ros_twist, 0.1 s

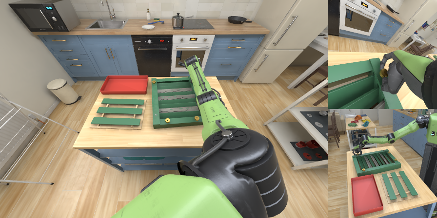R 552 -624 52, 0 0 -100, 20 -98 0, 5, tips 7 33 106, 27 61 108, 6 44 72, -10 41 65. Base. Head -35 52. Camera 112 -43 585, 51 -35 -79, -57 -82 0

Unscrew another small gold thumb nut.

twist: {linear: {x: 0.000, y: 0.000, z: 0.000}, angular: {x: 0.00, y: 0.00, z: 0.00}}
gripper: {position: 0.001}
thumb: {thumb_x: -0.026, thumb_y: -0.056, thumb_z: 0.018}
index: {index_x: 0.038, index_y: 0.057, index_z: 0.021}
middle: {middle_x: 0.000, middle_y: 0.000, middle_z: 0.000}
ring: {ring_x: 0.000, ring_y: 0.000, ring_z: 0.000}
cmd_vel: {linear: {x: 0.000, y: 0.000}, angular: {z: 0.00}}
head: {pan: 0.00, tilt: 0.00}
